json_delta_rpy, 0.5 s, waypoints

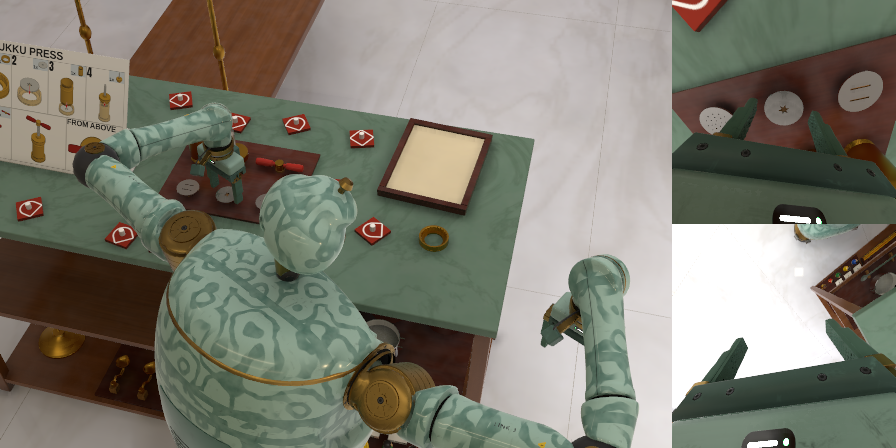R 401 -390 224, 0 0 -100, 0 100 0, 110. L 397 526 38, 0 0 -100, 0 100 0, 72. Base. Camera -494 -708 1507, 49 48 -73, 68 -74 -3

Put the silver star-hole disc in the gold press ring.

{"right": {"position": {"x": 0.2, "y": -0.2, "z": -0.3}}, "left": {"position": {"x": 0.5, "y": -0.6, "z": -7.9}, "rotation": {"roll": 0.3, "pitch": 0.0, "yaw": 0.0}}, "base": {"forward": 0.1, "left": -0.4, "turn_left": 0.0}}
